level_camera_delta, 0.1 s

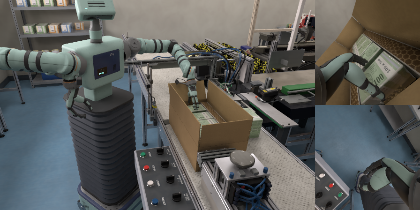R -280 445 806, 61 76 20, -73 65 -23, 24, tips 12 21 104, 18 58 105, 3 58 105. L 210 635 1238, 6 100 -6, -24 7 97, 81, tips 14 15 102, 17 -87 105, 3 -88 106. Base. Camera 780, 0 46 89, 100 0 0

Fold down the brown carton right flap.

R500500500500500500499t500500500m501500500 L500464501500500500500t499497501i500499500m500499500 B500500500
